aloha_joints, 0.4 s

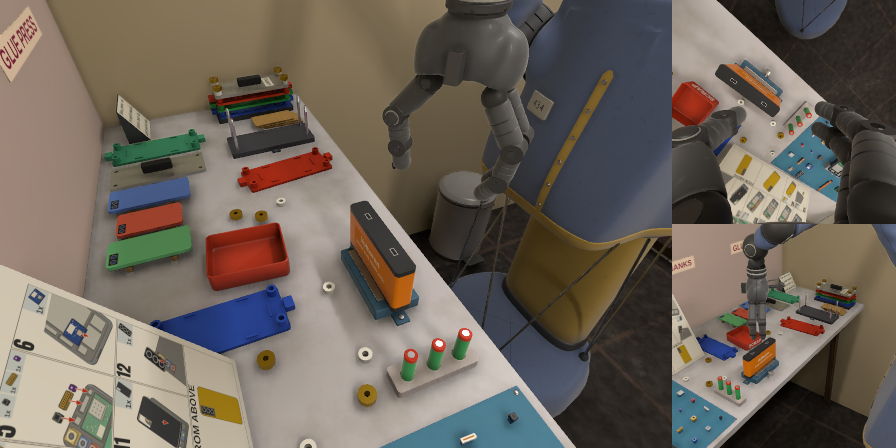R joints 143 3 -107 103 -62 49 67, 568 194 261, -1 1 -100, -59 81 1, 89, tips 0 -62 177, 15 50 178, -15 50 178. Torso joints 490. Camera 842 524 530, -26 -70 -66, -93 37 -2
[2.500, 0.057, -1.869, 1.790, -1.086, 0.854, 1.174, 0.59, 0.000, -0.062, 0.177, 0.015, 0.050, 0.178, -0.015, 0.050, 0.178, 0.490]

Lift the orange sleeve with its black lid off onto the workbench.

[2.519, 0.081, -1.954, 1.815, -1.019, 0.847, 0.868, 0.40, 0.000, -0.046, 0.173, 0.015, 0.035, 0.161, -0.015, 0.035, 0.161, 0.489]
